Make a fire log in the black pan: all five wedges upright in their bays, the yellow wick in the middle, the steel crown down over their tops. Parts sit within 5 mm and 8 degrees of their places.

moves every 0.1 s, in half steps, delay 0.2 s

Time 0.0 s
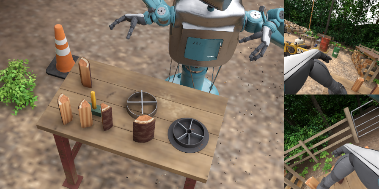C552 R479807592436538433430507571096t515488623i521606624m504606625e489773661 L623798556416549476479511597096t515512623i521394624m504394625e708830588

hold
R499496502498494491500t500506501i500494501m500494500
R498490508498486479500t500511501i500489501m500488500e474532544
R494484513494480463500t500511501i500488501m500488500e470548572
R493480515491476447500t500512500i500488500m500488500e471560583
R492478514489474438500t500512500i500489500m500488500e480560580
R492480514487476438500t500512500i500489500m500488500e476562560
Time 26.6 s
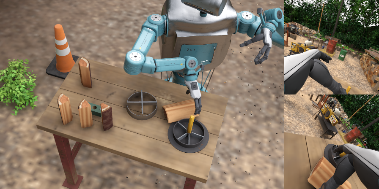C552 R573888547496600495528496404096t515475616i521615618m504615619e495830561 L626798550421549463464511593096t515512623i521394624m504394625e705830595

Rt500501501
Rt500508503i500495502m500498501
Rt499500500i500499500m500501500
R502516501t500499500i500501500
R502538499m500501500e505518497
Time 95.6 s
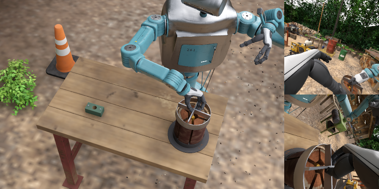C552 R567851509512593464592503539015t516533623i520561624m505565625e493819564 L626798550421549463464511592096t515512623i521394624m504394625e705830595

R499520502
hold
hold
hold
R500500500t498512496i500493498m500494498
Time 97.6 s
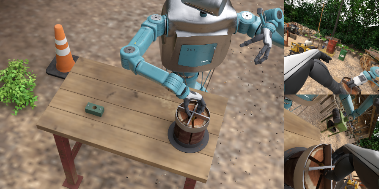C552 R567856509512592464592503539032t515523624i521570626m505571625e492822564 L626798550421549463464511592096t515512623i521394624m504394625e705830595

R459436498499518496500t500491501i500509500m500509500e471474520
R418448494500528492500t500486500i500514500m500514500e440482538
R392468492501532490500t500483500i500517500m500517500
R383486492501532490500t500482500i500518500m500518500
R387496493501532490500t500482500i500518500m500518500
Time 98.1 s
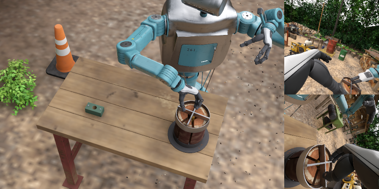C552 R555843508510592462597499523053t515513625i521581626m505581625e481817571 L626798550421549463464511593096t515512623i521394624m504394625e705830595

R399498495500528492500t500483498i500516498m500517500
R424496496500520494500e461504540
R451498498499514496500
R476498497
R492500498
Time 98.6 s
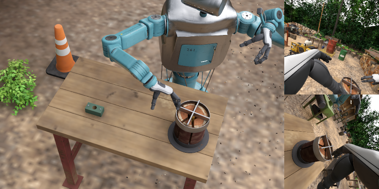C552 R529842506508591460600491499096t515489623i521602625m504606626e468820582 L626798550421549463464511593096t515512623i521394624m504394625e705830595

hold
hold
hold
hold
hold
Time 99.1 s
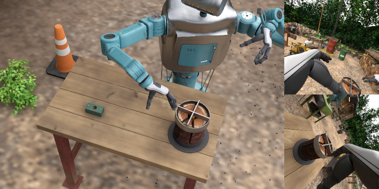C552 R527842506508591460599490497096t515488623i521602626m504606626e468820582 L626798550421549463464511592096t515512623i521394624m504394625e705830595

hold
hold
hold
hold
hold
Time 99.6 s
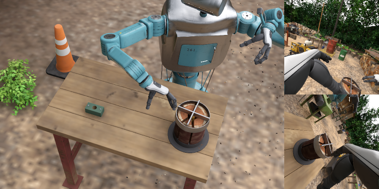C552 R527842506508591460600490497096t515488623i521602626m504606626e468820582 L626798550421549463464511592096t515512623i521394624m504394625e705830595

hold
hold
hold
hold
hold
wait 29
done
